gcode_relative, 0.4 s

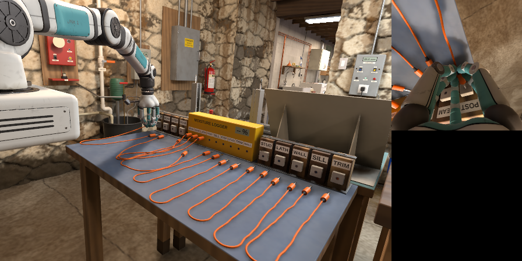R 691 409 808, 6 0 -100, 97 24 5, 14, tips 0 -12 146, 13 -3 146, 13 12 147, -13 9 147, -8 -3 144. Base. Camera 4 -519 1074, 72 65 -24, 68 -74 6

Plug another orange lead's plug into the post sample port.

G91 G1 X11.4 Y0.3 Z0.6 A0.0 B0.0 C0.0 S0.1
M100 (index) -0.2 -0.1 -1.5
M100 (middle) -0.7 -0.5 -1.0
M100 (ring) 1.0 -1.1 -1.1
M100 (little) 1.7 0.7 -0.8
